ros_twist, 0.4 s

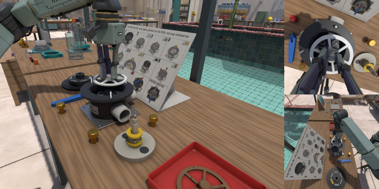R 634 -6 150, -1 0 -100, 34 -94 -1, 20. Camera 395 -466 331, 56 69 -45, 79 -62 3

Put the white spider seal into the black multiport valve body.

twist: {linear: {x: -0.008, y: 0.027, z: -0.055}, angular: {x: -0.01, y: 0.00, z: 0.10}}
gripper: {position: 0.016}
